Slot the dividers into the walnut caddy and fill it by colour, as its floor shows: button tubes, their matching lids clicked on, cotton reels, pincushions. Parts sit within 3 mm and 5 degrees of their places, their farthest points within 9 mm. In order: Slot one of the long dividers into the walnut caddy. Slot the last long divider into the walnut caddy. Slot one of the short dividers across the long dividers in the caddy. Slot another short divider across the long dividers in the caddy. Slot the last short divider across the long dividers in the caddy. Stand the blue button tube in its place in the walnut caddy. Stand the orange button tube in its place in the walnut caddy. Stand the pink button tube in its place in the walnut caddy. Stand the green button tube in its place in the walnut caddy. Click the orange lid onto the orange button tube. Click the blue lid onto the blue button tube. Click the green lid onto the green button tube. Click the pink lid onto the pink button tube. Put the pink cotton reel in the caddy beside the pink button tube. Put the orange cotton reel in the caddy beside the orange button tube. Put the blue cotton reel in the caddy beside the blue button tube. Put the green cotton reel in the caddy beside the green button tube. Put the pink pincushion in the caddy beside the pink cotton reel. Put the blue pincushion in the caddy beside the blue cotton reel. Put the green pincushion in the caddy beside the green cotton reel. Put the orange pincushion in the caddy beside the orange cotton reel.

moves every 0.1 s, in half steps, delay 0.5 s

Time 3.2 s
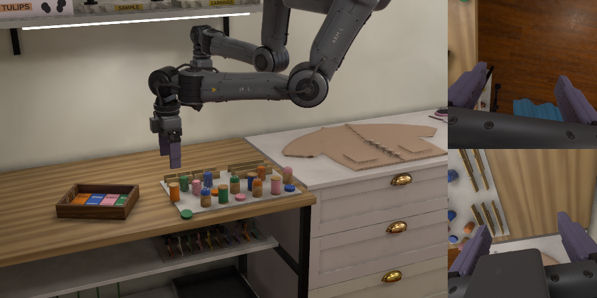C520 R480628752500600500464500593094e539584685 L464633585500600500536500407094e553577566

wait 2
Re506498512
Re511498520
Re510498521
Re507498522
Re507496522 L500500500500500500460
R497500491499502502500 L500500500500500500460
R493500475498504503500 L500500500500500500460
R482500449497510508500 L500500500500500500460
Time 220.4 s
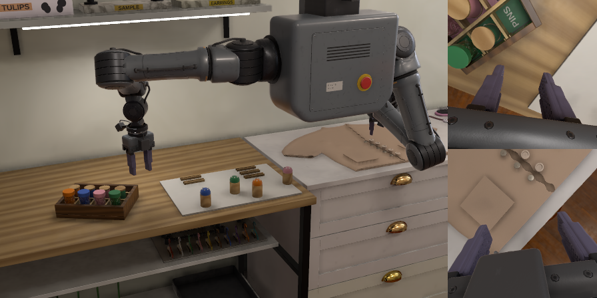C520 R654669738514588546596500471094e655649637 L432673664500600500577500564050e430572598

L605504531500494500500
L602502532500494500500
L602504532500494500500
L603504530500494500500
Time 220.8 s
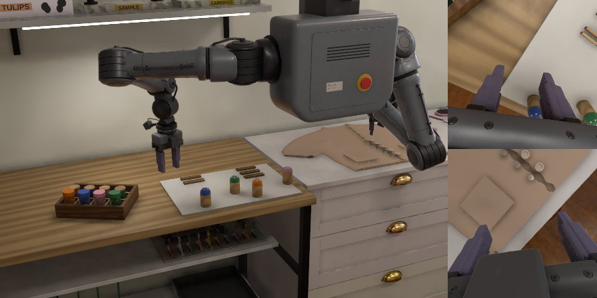C520 R654669738514588546596500471094e656649637 L455674671500600500574501567050e429573609

L605504531501494498500
L605504531501492498500e549514597
L603504530500492500500e556512598
L603504530498494499500e570500599
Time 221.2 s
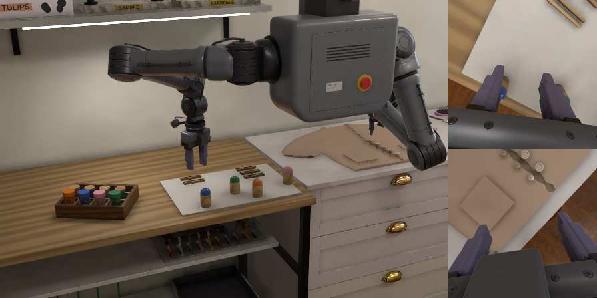C520 R654669738515588546596500471094e656649637 L478674678500600500571500571050e432574627

L605504531498494499500e576490597
L602502532500494500500e582500586
L603502530500494500500e584506575
L603502530501496498500e592488571
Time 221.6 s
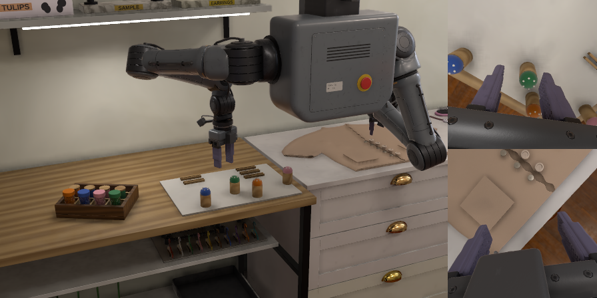C520 R654669738515588546596500470094e656649637 L502675684500600500567500574050e441577649

L602504532501496498500e599492564
L599504532500496500500e596506552
L593506528500496500500e589516540
L577508522500496500500e571514527
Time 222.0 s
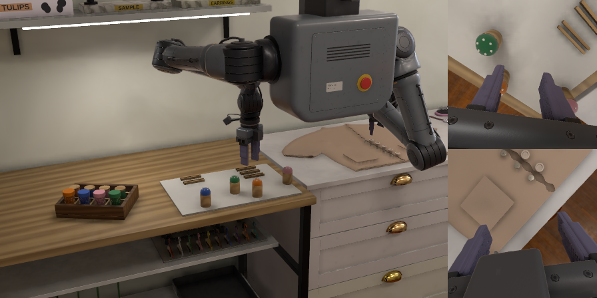C520 R654668738515588546596500470094e656649637 L525676690500600500563500577050e458577670

L549516514
L521522508
L506516502
hold
